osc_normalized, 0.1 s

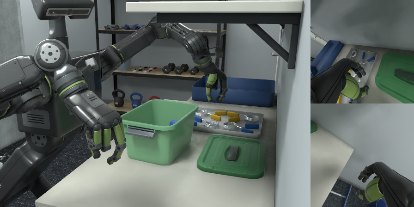R 393 -376 196, 0 0 -100, 100 -10 0, 24, tips 15 27 124, 23 66 126, 6 66 125, -10 40 66, -22 39 59. L 507 253 168, -3 -11 -99, -59 -80 10, 29, tips 15 -25 124, 23 -69 125, 6 -70 125, -10 -40 66, -21 -39 60. Base. Camera 711 -925 487, -34 90 -28, 94 35 0

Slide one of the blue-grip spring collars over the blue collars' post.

[0.000, 0.000, 0.000, 0.000, 0.000, 0.000, 0.48, 0.000, 0.000, 0.000, 0.000, 0.000, 0.000, 0.000, 0.000, 0.000, 0.000, 0.000, 0.000, 0.000, 0.000, 0.000, 0.086, 0.083, -0.080, 0.001, 0.019, 0.004, 0.45, 0.000, 0.000, 0.000, 0.000, -0.010, 0.000, 0.000, 0.000, 0.000, 0.000, 0.000, 0.000, 0.000, 0.000, 0.000, 0.000, 0.000, 0.000]
